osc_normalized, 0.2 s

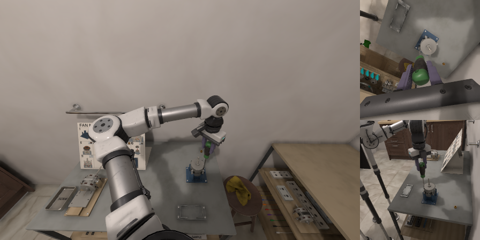R 595 -235 277, 0 1 -100, 87 49 0, 33. Base. Camera 255 -20 714, 79 -19 -58, -23 -97 0

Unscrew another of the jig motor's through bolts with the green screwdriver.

[-0.005, -0.005, 0.000, 0.001, 0.012, -0.710, 0.57, 0.000, 0.000, 0.000]
